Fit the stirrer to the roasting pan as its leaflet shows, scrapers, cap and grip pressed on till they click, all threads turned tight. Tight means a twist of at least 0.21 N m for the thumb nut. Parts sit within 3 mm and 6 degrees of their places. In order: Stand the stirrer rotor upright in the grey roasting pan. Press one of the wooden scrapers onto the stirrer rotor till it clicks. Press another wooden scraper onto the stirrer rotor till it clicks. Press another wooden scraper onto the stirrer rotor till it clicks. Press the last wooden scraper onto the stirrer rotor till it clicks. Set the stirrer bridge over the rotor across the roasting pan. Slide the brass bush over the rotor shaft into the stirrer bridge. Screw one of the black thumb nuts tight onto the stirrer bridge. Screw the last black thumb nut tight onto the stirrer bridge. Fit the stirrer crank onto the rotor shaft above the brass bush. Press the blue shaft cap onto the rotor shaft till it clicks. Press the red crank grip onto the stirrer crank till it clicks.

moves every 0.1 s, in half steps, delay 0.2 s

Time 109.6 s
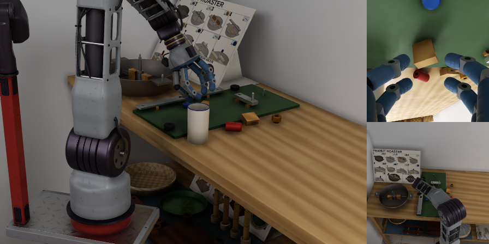C522 R515640650540589480575481564044t518470646i518530646m482531646r482470646e454547582

R513490498553562520500
R512494499555562519500
R510498497555562519500
R510502497551556517500
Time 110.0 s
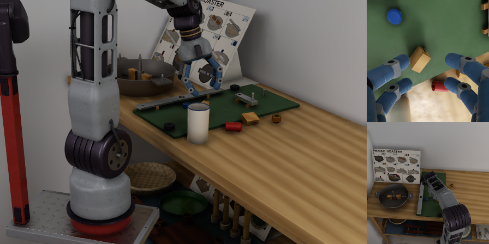C522 R518638651522598503597478512044t518470646i518530646m482531646r482470646e450547575

R508506497544550515500
R505510496534538512500
R503510498524528509500
R502506499514514505500
